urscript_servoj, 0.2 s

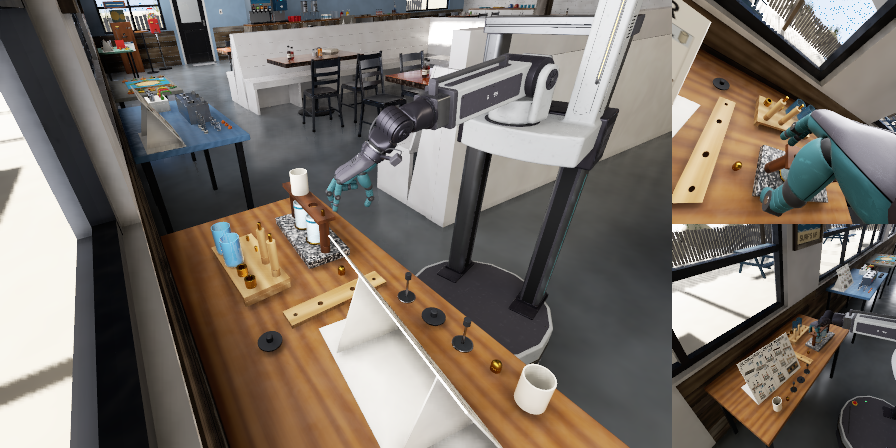R joints 11 85 29 -22 -54 36, 637 -164 222, -2 -3 -100, 77 -64 0, 72, tips 15 4 122, 24 91 123, 6 91 123, -8 31 78, -18 32 70. Torso joints 707. Base. Camera 1251 397 683, -60 -60 -53, -69 72 -4
servoj([0.1973, 1.4852, 0.029, -0.3916, -0.9511, 0.6280])
rq_move(57)
set_thumb([0.015, 0.004, 0.122])
set_index([0.024, 0.091, 0.123])
set_middle([0.006, 0.091, 0.123])
set_ring([-0.008, 0.031, 0.078])
set_little([-0.018, 0.032, 0.070])
set_torso([0.707])
set_base([0.000, 0.000, 0.0000])

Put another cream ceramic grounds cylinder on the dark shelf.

servoj([0.0918, 1.4660, 0.028, -0.4399, -0.9693, 0.7498])
set_little([-0.018, 0.033, 0.071])
